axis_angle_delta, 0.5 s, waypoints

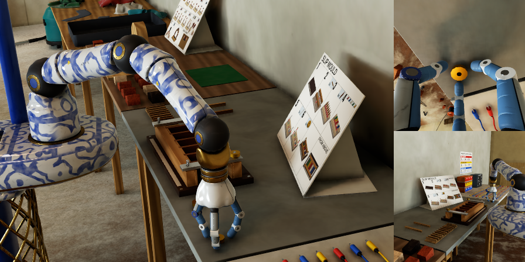R 437 -487 878, 0 0 -100, 70 -71 0, 46, tips 0 -31 147, 27 16 146, -27 15 146. Base. Camera 257 -1726 1638, 11 92 -37, 99 -15 -7

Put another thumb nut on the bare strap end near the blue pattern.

position: 0.0 0.0 -0.1; rotation: -0.76 -0.62 -0.19 0.1; gripper: 3.3; thumb: 0.0 0.8 -0.1; index: -0.7 -0.4 -0.1; middle: 0.7 -0.4 -0.1
base: 0.0 0.0 0.0
